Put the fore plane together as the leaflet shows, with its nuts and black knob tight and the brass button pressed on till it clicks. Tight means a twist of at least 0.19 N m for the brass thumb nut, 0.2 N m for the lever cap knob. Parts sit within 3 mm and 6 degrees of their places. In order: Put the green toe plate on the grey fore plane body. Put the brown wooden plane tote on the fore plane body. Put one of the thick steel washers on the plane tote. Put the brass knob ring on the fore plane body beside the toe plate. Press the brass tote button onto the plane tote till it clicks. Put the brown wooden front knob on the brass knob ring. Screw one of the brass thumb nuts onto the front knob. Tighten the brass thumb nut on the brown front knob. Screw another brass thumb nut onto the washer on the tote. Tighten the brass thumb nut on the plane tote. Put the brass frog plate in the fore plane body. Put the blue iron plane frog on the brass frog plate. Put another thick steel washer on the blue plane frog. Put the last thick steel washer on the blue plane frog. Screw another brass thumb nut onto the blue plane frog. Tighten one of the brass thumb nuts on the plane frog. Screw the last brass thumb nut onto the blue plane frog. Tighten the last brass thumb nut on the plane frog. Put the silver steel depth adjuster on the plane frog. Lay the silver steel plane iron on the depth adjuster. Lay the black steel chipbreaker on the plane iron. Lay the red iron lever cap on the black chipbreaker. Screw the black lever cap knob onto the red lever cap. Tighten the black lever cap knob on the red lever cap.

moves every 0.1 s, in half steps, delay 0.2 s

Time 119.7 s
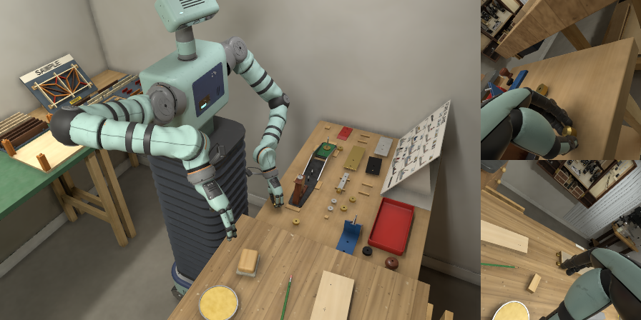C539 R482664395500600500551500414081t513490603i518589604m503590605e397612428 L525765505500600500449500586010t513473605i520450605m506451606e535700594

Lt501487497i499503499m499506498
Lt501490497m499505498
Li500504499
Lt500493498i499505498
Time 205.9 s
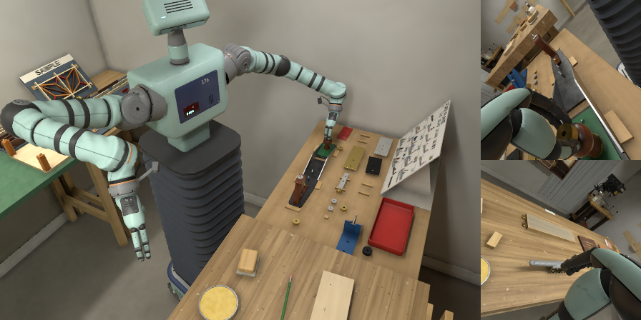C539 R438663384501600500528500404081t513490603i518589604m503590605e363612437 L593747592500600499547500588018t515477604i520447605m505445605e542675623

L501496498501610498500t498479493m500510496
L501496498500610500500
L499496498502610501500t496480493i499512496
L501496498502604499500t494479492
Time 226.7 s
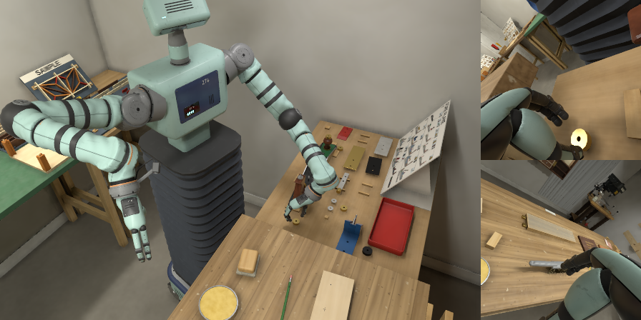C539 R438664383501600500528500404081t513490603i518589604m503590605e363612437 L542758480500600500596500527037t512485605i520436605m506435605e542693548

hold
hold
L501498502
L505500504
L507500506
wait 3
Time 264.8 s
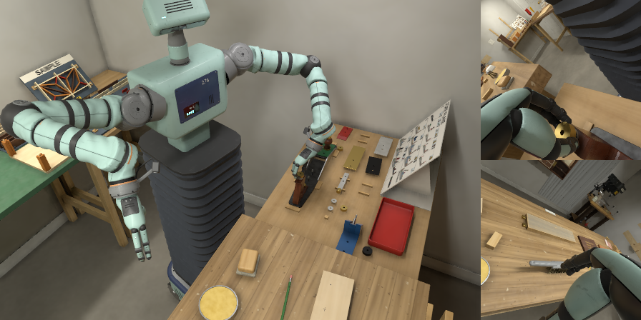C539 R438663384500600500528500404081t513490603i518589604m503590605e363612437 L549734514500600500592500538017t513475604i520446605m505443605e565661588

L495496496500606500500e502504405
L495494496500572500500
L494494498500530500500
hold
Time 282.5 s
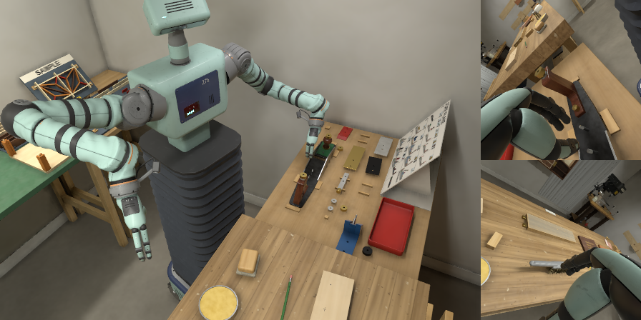C539 R438663384501600500528500404081t513490603i518589604m503590605e363612437 L566740553500600500505500600023t512478604i520443605m505442605e516696625

L519520551501434498500e430518505
L521520552501436498500e435520496
L521516552501436498500e441522489
L521512552500436500500e445524482
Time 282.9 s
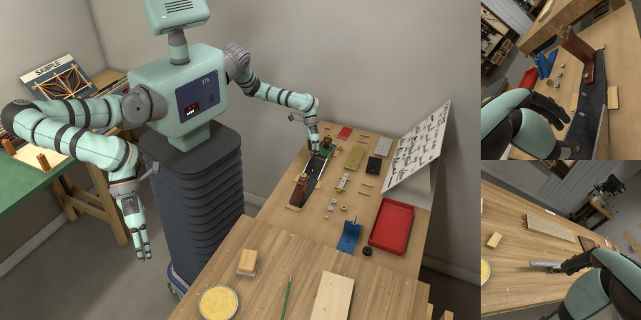C539 R438663384501600500528500404081t513490603i518589604m503590605e363612437 L570745565500600500456500590024t512479604i520443605m505442605e501699626

L521510552500436500500e449526473
L520512545501444498500
L515516535501456498500
L509518519502472501500
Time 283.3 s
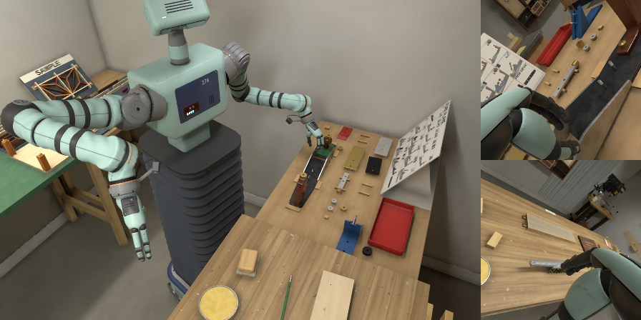C539 R438663384501600500528500404081t513490603i518589604m503590605e363612437 L574748577501600499420501561024t512479604i520443605m505442605e491704622

L505516505502486501500
L502508501
hold
hold
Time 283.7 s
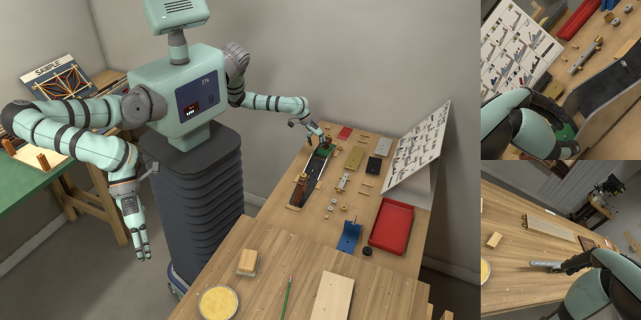C539 R438663383501600500528500404081t513490603i518589604m503590605e363612437 L576751580501600500413501549024t512479604i520443605m505442605e488706618

hold
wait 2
L502498499
hold
hold
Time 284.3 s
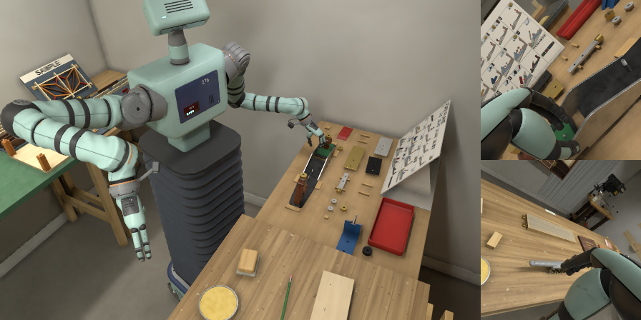C539 R438663384501600500528500404081t513490603i518589604m503590605e363612437 L576751580501600500413500549024t512479604i520443605m505442605e488707618

hold
L500506500t501497500i500501500m500501500
L500516500499500502500t501491498i500504499m500504499
L498518499t501497500i500502500m500501500
L501516498t501492498i500504499m500504499
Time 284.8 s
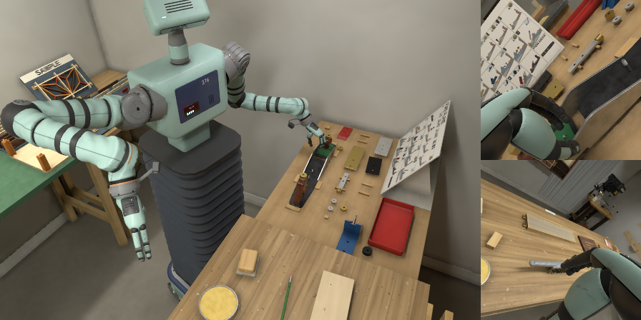C539 R438663384501600500528500404081t513490603i518589604m503590605e363612437 L576753579500600500413500549020t513476604i520444605m505443605e488707617

L500516500t500502500i500499500m500500501
L500516500t500496499i500502499m500503499
L500512500t499503501i500500501m500501500
L501508502t500501500i500500501
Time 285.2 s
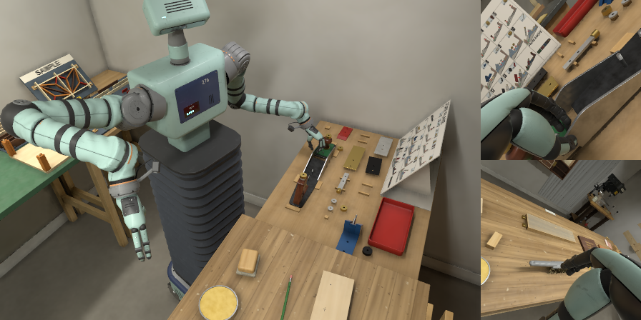C539 R438663384501600500528500404081t513490603i518589604m503590605e363612437 L576757579500600500413500549014t513473603i520446605m505446605e488707616

L502502501t500494499i500503500m500504499
Lt500501501i500502500m500501501
Lt500498500i500503499m500501500
Lt500493498i500505499m500503499
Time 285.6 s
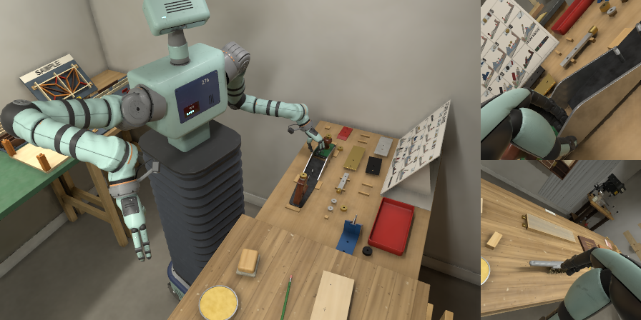C539 R438663384501600500528500404081t513490603i518589604m503590605e363612437 L576758579500600500413500549010t513471603i520447605m505448604e488708616

Lt500498500i500504500m500504500
Lt500499501
Lt500505502i500503501m500503501
Li500504500m500504500
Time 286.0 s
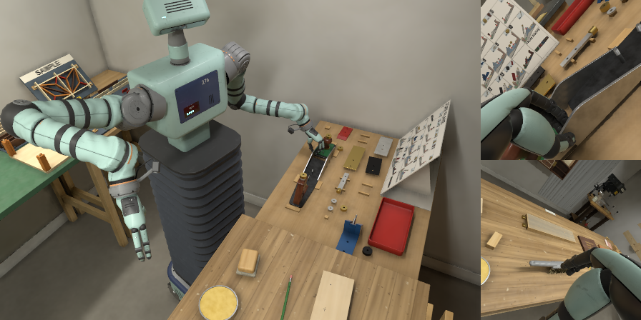C539 R438663384501600500528500404081t513490603i518589604m503590605e363612437 L576758579500600500413500549004t513469604i520452605m505452605e488708616

Lt500504500i500505500m500505500
Li500505500m500505500
Lt500494499i500502499m500501499
Lt501487496i499505497m499503497
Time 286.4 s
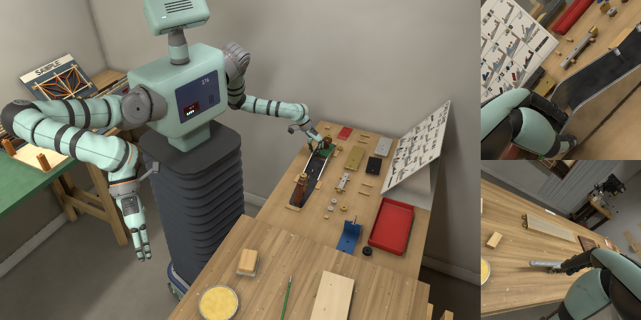C539 R438663383501600500528500404081t513490603i518589604m503590605e363612437 L576758579500600500413500549005t513473605i520454606m505455605e488708616

Lt502481493i498508495m499506495
Lt502483493i498508495m499507496
Li497509496
Lt501485494m500508496
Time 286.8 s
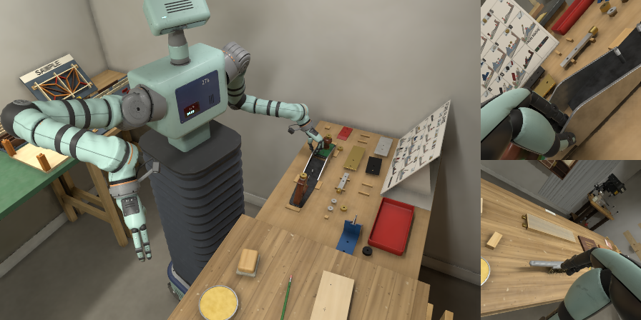C539 R438663383501600500528500404081t513490603i518589604m503590605e363612437 L576758579500600500413500549000t513467603i520455605m505455604e488708616

hold
hold
L499496502
hold
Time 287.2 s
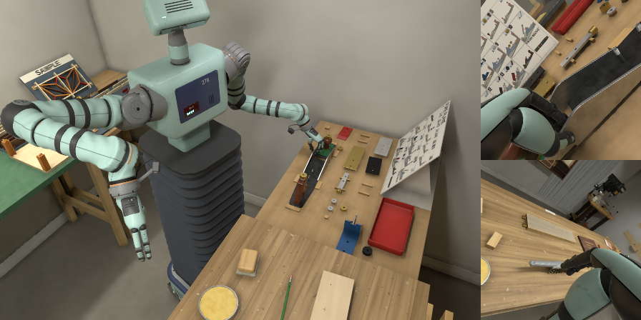C539 R438663383501600500528500404081t513490603i518589604m503590605e363612437 L576758579500600500413500549000t513467603i519455605m506455604e488708616

hold
L501494502
L502494501
hold
L504494499
hold
L504494499498500499500
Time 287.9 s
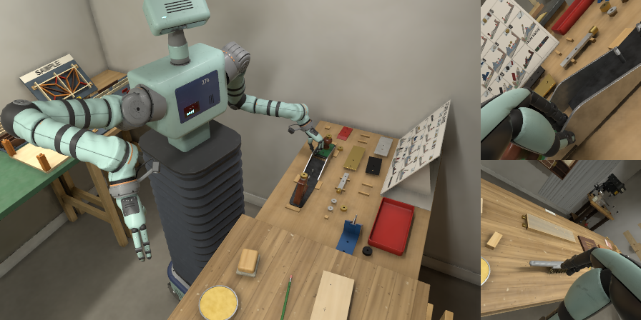C539 R438663384501600500528500404081t513490603i518589604m503590605e363612437 L576758579500600500413500549000t513468603i519456605m506456604e489708616

L505496497
hold
L504498499t501483493i499507497m498506497
L504500499
L502502499
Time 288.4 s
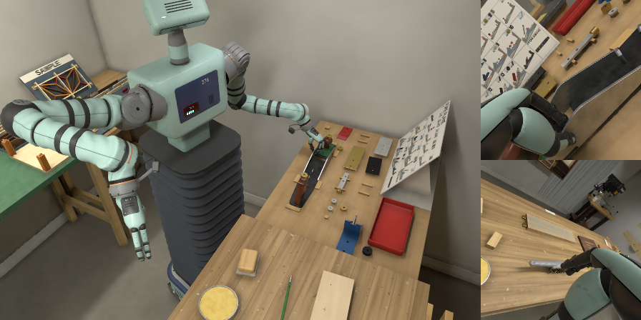C539 R438663384501600500528500404081t513490603i518589604m503590605e363612437 L576758579500600499413500549000t513469604i519457605m506457604e489708616

L502504501
L500506500
L499506502
L499506502
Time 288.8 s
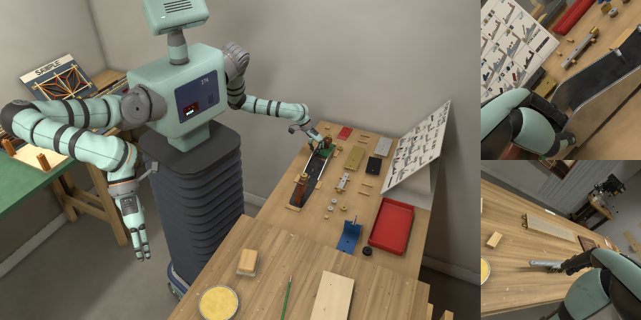C539 R437663384501600500528500404081t513490603i518589604m503590605e363612437 L576758579500600499413501549000t513468604i519457605m504457604e489708616

L499508504t501487495i499505498m501504498
Lt500496498i500502499m500502499
Lt500501500i500500499m499500500
Lt500502501i500499500m499500500
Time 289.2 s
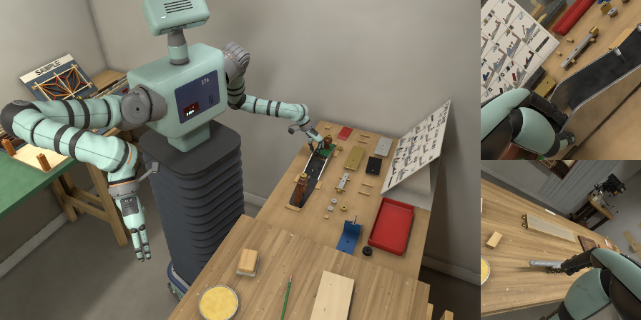C539 R438664383501600500528500404081t513490603i518589604m503590605e363612437 L576759579500600499413501549000t513468603i519455605m505456604e489708616

L499504502t500503501i499499500m500499500
Lt500503500i500498500m500498499
Lt500506500i500493500m500493500
Li500492500m501490500
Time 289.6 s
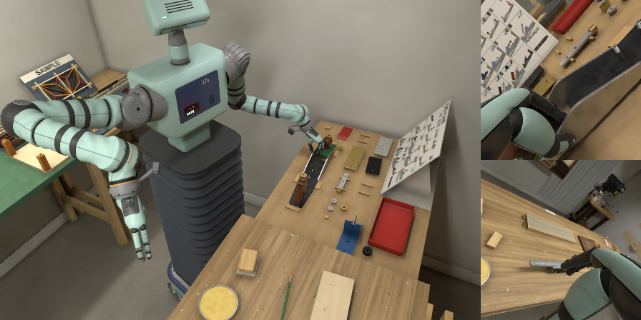C539 R438663384501600500528500404081t513490603i518589604m503590605e363612437 L576760579500600499413500549004t513471604i519454605m504454604e488708616

Li500493500m501493501
L500498500i501496500
L500496500t500502500i501496500m501497500
L500490500m501498500
